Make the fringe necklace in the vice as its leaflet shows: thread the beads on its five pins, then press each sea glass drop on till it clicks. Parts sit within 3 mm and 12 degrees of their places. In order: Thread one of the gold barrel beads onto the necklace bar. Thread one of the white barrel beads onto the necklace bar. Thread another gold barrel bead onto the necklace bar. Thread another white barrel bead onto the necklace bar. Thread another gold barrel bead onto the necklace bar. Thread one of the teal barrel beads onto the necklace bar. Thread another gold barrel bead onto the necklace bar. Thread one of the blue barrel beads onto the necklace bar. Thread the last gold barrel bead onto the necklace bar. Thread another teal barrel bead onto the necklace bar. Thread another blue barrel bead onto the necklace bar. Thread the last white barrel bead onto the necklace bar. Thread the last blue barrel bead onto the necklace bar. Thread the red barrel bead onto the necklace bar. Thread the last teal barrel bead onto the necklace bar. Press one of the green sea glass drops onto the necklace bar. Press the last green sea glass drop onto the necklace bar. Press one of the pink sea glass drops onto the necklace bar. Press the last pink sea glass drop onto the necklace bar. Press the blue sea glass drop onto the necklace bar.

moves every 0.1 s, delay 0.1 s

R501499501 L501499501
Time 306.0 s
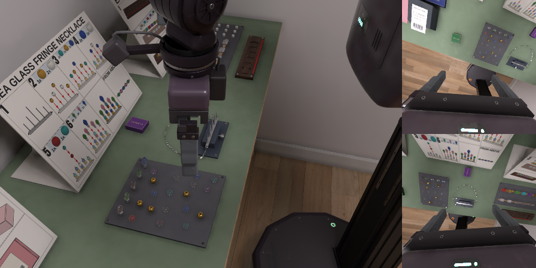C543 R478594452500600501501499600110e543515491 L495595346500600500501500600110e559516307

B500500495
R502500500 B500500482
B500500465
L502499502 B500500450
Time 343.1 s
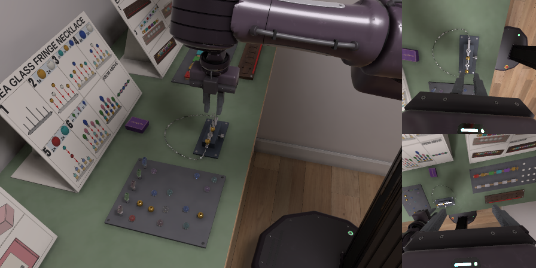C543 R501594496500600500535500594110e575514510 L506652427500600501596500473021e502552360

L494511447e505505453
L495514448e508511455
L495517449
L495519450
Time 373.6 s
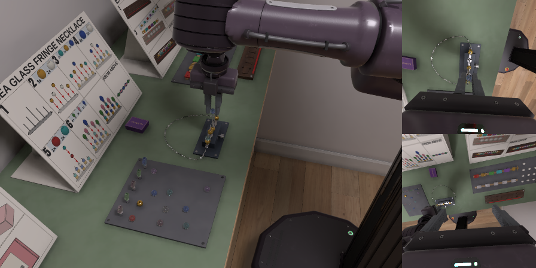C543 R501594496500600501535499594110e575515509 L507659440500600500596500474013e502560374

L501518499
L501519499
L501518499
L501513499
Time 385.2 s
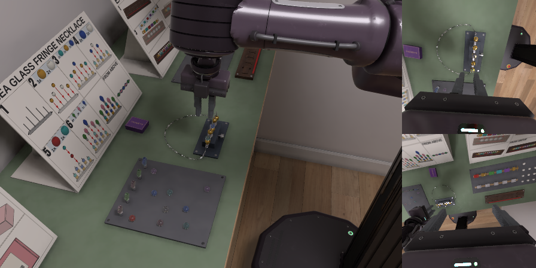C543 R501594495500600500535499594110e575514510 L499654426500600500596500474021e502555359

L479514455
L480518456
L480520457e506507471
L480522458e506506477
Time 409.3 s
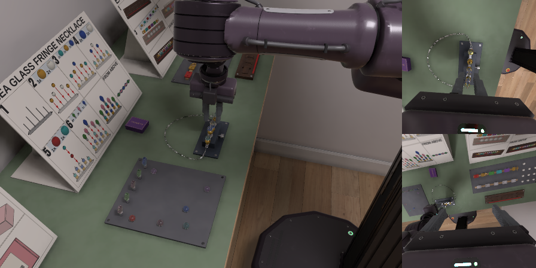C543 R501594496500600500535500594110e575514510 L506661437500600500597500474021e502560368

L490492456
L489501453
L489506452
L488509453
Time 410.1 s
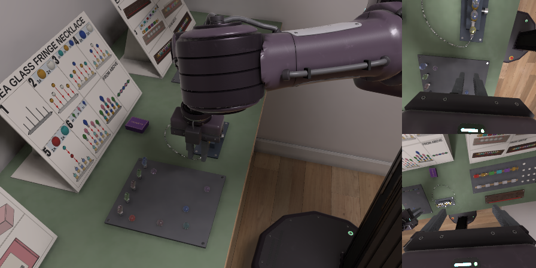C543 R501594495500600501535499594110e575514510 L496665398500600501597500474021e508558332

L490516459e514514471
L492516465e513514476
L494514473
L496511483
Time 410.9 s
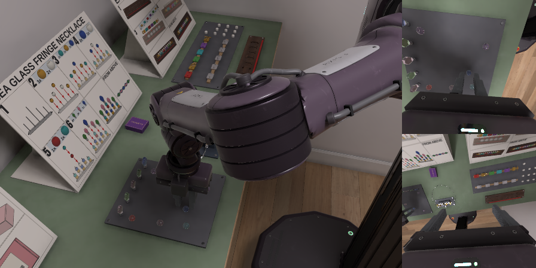C543 R500594495500600501535499594110e575514510 L491675377500600500597500474021e515563320

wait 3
L501499501
L502499502
hold
hold
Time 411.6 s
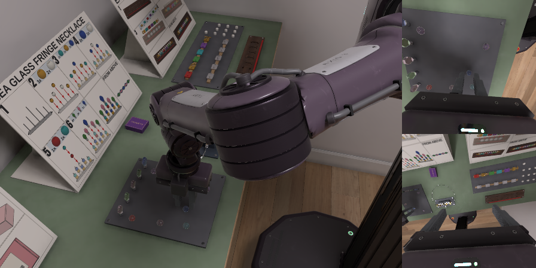C543 R500594495500600501535499594110e575514510 L491675377500600500597500474021e515563320

hold
L501506500
L501513500499500501500
L501513500
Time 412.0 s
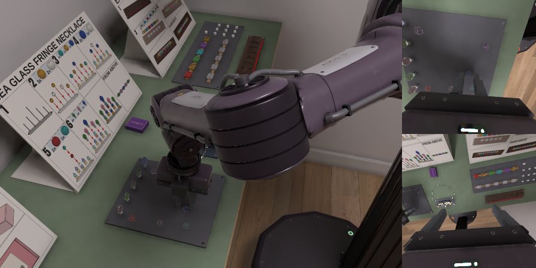C543 R501594495500600501535499594110e575514510 L491678377500600500597500474021e514565322

L501508500
L501503500
hold
hold
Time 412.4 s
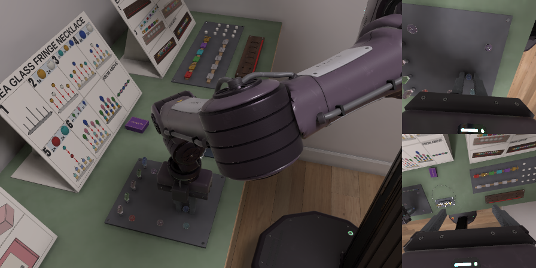C543 R501594495500600501535499594110e575514510 L491680377499600500597500474021e514566322

L501499501500500500479
hold
hold
hold
hold
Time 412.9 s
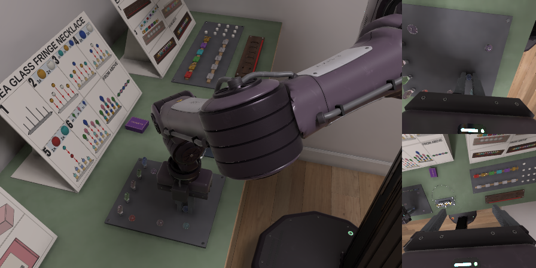C543 R500594495500600501535499594110e575514510 L491680377500600500597500474013e514566323

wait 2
L503496506
L504492513
L507485525
L510480536
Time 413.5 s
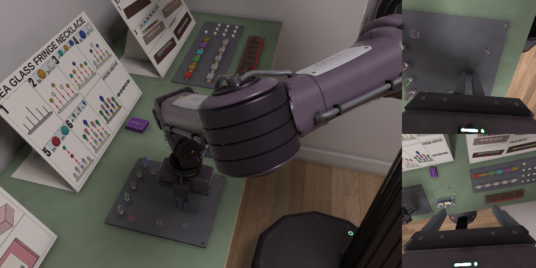C543 R500594495500600501535499594110e575514510 L492678381500600500597500474013e512565325

L512477542e485494528
L512477545e484491533
L513477546
L513478545
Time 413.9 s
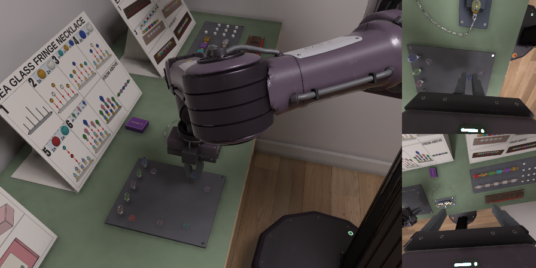C543 R500594495500600501535499594110e575514510 L497668400499600500597501474013e506562339

L513479545
L513479546
L513480547e493493542
L513482547e496492545
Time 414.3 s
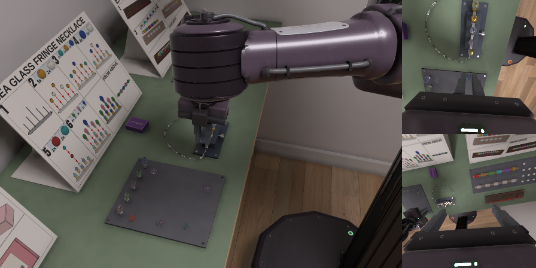C543 R501594495500600501535499594110e575514510 L502659421500600500597500474013e502560356

L513486547e500486549
L513491546e503488548
L510500537
L508510526
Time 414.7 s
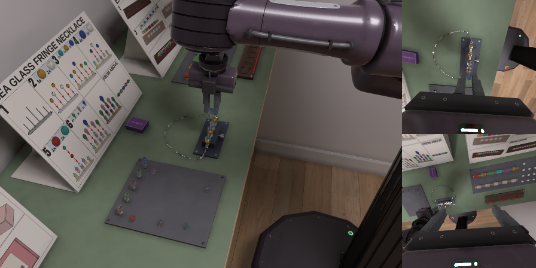C543 R501594496500600501535499594110e575514510 L507654441500600499597500474013e503556376

L504513512
L501511502
L500507498
L501503498
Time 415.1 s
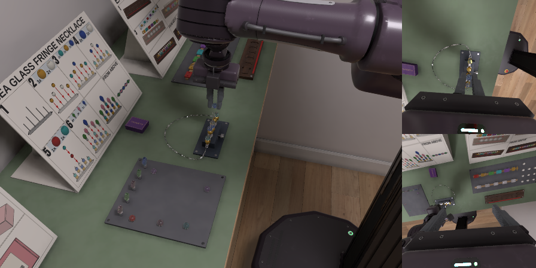C543 R501594496500600501535499594110e575514510 L509659446500600499597500474013e503560380

hold
hold
hold
hold
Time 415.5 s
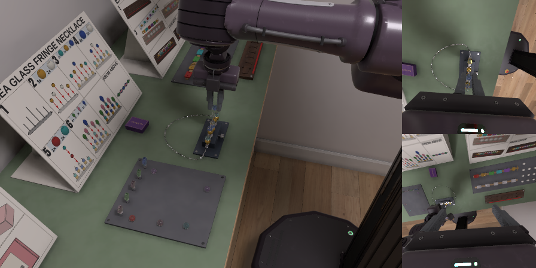C543 R501594496500600500535499594110e575514510 L509660446500600499597500474013e503560380

hold
hold
hold
L500500498
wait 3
L502503499501501500500
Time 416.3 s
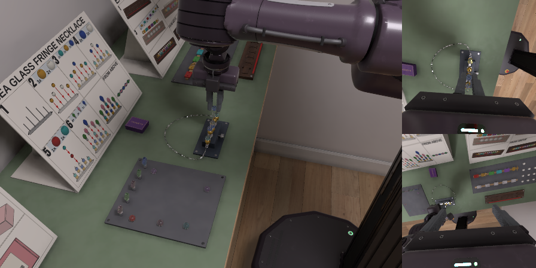C543 R501594496500600501535499594110e575514510 L508660446500600499597500474013e503560379

L503507500
L502508500
L501507499
L501509499
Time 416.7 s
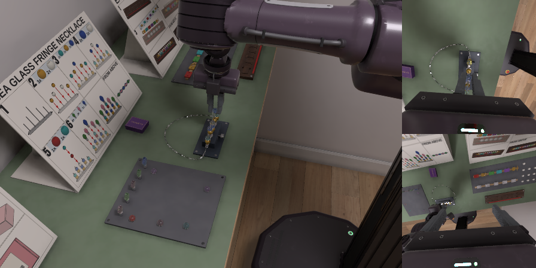C543 R501594496500600501535499594110e575514510 L509663446500600500596500473013e503562380

L501510499
L501510499
L501508499500500499510
L501504499500500500508
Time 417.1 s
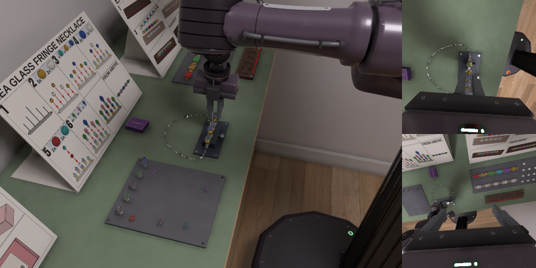C543 R501594496500600501535499594110e575514510 L509668446500600500596500473013e504565380

hold
L501499499500500500500
hold
hold
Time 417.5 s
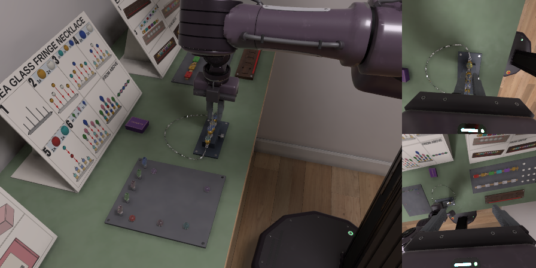C543 R501594496500600501535499594110e575514510 L509668446500600500596500473021e504565380

hold
hold
L500493499
L500485498
L498474495500499500500
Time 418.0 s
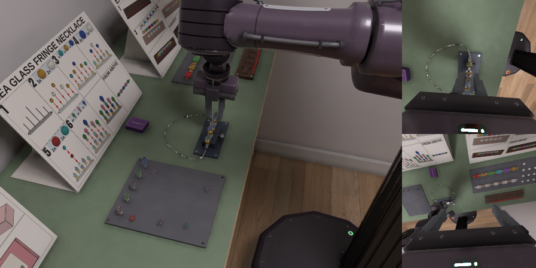C543 R501594496500600500535500594110e575514510 L509665446500600500596500473021e503563380

L495467489500497500500e498481487
L486470477500494500500e496480473
L479478465500492500500e497485465
L475486459500491500500
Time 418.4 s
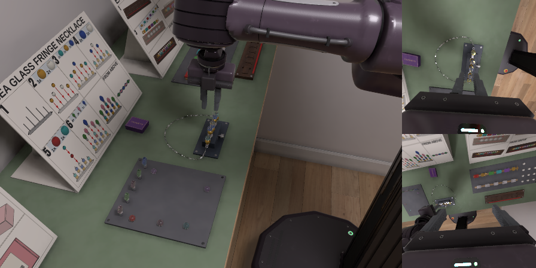C543 R501594496500600500535500594110e575514510 L503653437500600500598500482021e502555368

L474492457500490500500
L474496457500490500500
L474499457500490500500
L474502457500490500500
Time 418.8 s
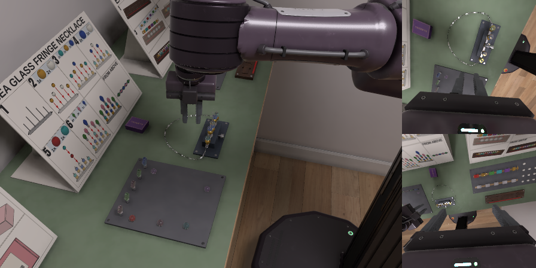C543 R500594495500600501535499594110e575514510 L491651418500600501600500497021e503554350

L474504457500490500500e507500471
L474505458499490500500e507500475
L474506459499490500500e507504477
L475509459500490500500e507505480
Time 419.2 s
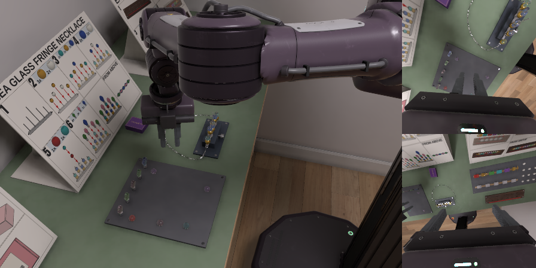C543 R501594495500600501535499594110e575514510 L478653399500600500599500512021e507555337

L475511459500490500500e507504482
L475513459500491500500e505506488
L476515461500491501500
L477519463499491501500
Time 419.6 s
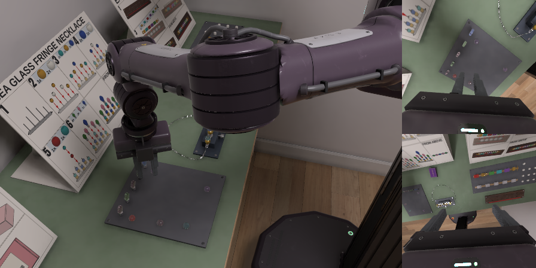C543 R500594495500600501535499594110e575514510 L467659381500600501596500527021e510557329

L480524466499492500500
L487526478500495500500
L494526490500497501500
L499520497
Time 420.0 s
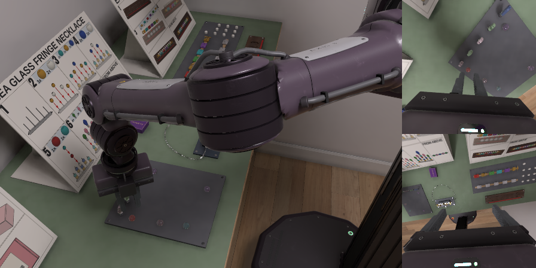C543 R500594495500600501535499594110e575514510 L460671371501600500594499535021e509563330

L501512500
hold
L501500501
hold
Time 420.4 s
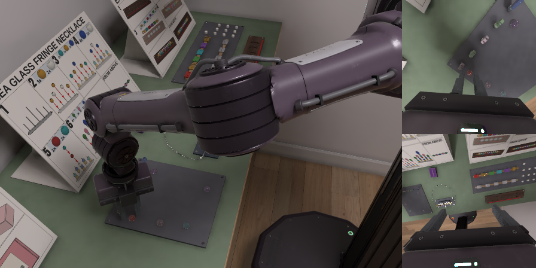C543 R500594495500600501535499594110e575514510 L460675371500600500594500535021e509565330

hold
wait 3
L502498502
hold
hold
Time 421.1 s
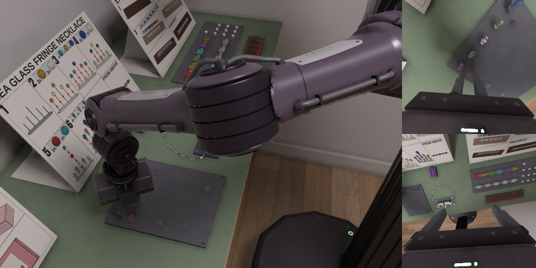C543 R500594495500600501535499594110e575514510 L460675371500600500594500535021e509565330

hold
L502507500
L502514500
L502513500
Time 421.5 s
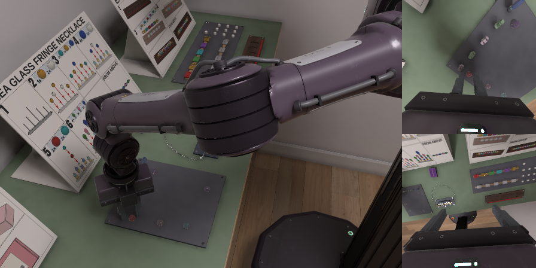C543 R501594495500600501535499594110e575514510 L460678371500600500594500535021e509567331

L501508500
L501503500
hold
L502499500500499500479
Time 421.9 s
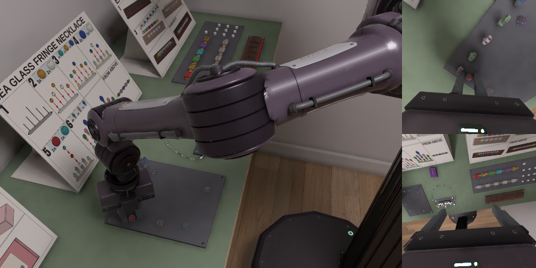C543 R500594495500600501535499594110e575514510 L460680371500600500594500535021e509568332

hold
hold
hold
hold
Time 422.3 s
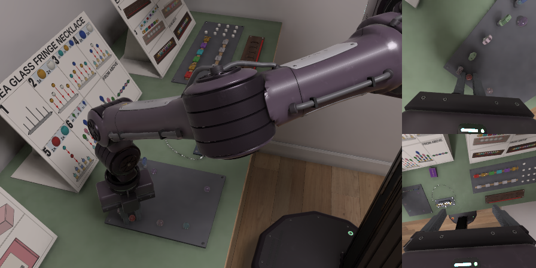C543 R500594495500600501535499594110e575514510 L460681371500600500593500536013e509568332

hold
L502497501e496497506
L502491501
L502483501
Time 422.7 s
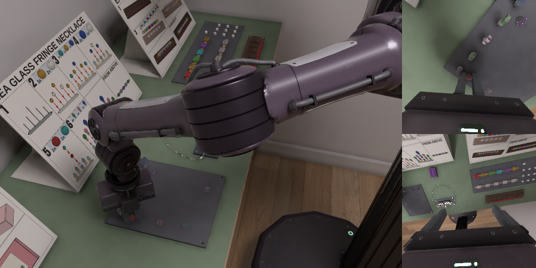C543 R500594495500600501535499594110e575514510 L460679371500600500593500536013e508566332

L505475506500502500500
L510471514500504500500
L518472526499507500500
L526476536499509500500
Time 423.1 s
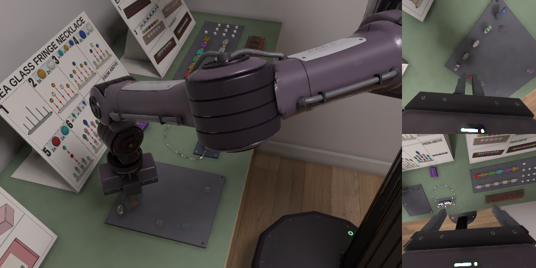C543 R500594495500600501535499594110e575514510 L464668377500600500595500530013e509561330

L529480542500511500500
L530484543500511500500e492491519
L530486543500511500500
L530487543500511499500
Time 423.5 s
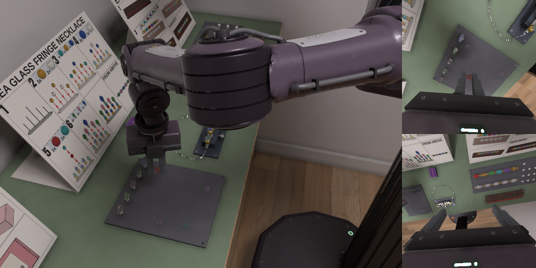C543 R500594495500600501535499594110e575514510 L477660396499600500599501514013e507558336

L530489544500511499500
L531490544500511500500
L531491544500512500500e492496534
L531492543500512500500e493496536
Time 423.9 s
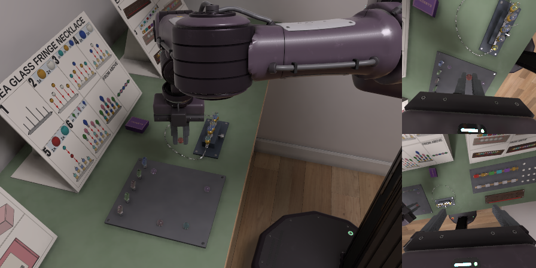C543 R500594495500600501535499594110e575514510 L490656415500600500600500496013e503556349

L530492543501511500500e496498540
L529494542501511500500
L526496537500510500500
L522497531500508500500
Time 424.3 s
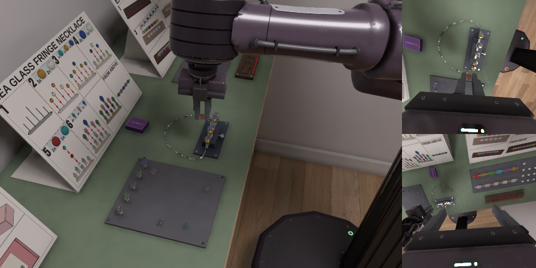C543 R501594496500600501535499594110e575514510 L503654434500600500598500480013e502556365

L516500521500505500500
L509501511501503500500
L504501504
hold
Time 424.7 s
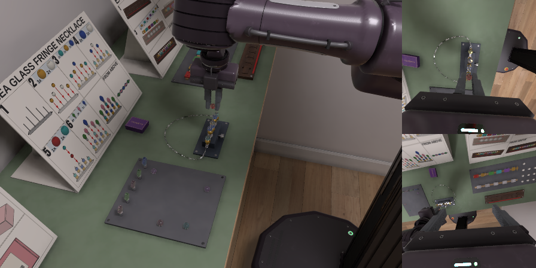C543 R501594496500600501535499594110e575514510 L507654440500600500597500474013e502557372

L500500499500500500500
hold
L501500499
L501503498
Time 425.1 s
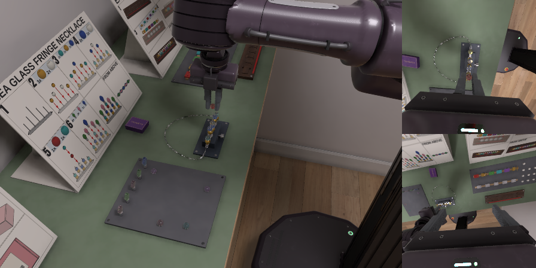C543 R501594496500600501535499594110e575514510 L507654440500600500597500474013e502557372

L501507498499500500500
L500507498
L501507499
L501508499
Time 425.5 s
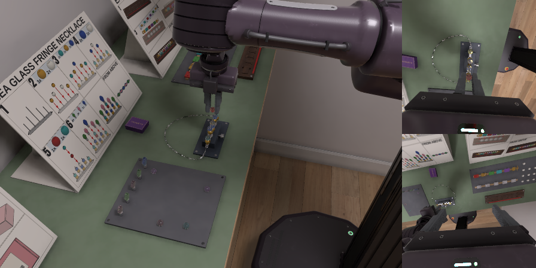C543 R501594496500600501535499594110e575514510 L507658440500600499597500474013e502559373

L501511499
L501513498
L500513498
L500510499
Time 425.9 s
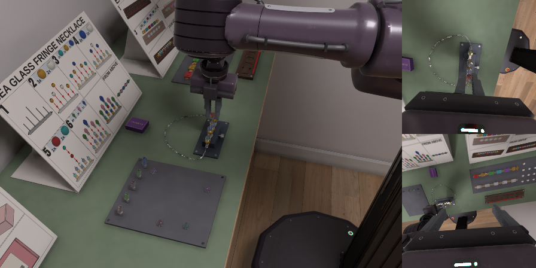C543 R501594496500600500535500594110e575514510 L507663440500600500597500474013e502562374

L501508498500500500510e500503504
L501504498500500500508e500499504
Le500499503
hold
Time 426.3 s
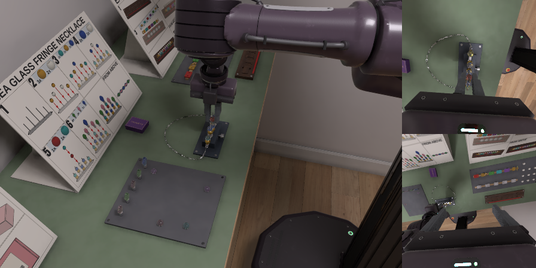C543 R501594496500600500535500594110e575514510 L507665440500600499597500474013e502562375

hold
hold
hold
hold
hold
